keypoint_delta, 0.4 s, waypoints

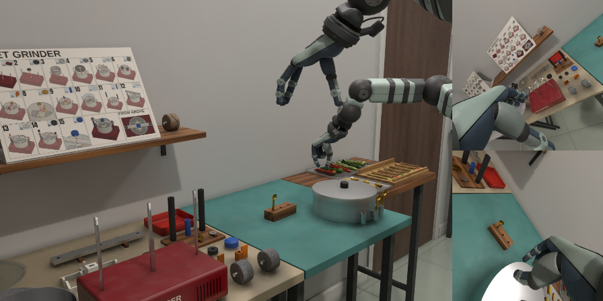R 308 377 1383, 7 100 -1, -70 5 72, 10, tips 13 23 104, 12 56 105, 5 36 62, -8 34 55. L 151 93 786, 0 100 0, 88 0 -48, 81, tips 13 10 103, 18 -89 104, 3 -89 105, -11 -90 102. Base. Camera 573, -1 23 97, 100 2 0

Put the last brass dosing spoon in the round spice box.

R365520518490502500482500505t500500500i500500500m500500500r500500500 L499500500 B500500500
